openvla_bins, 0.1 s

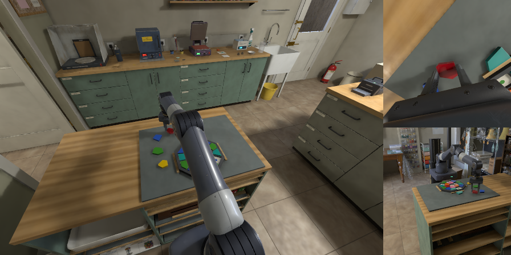R -137 11 936, 0 75 67, 98 12 -13, 44. Base. Camera 1532, 0 -75 -66

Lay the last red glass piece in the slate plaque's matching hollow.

132 128 120 128 112 114 94 128 128 128
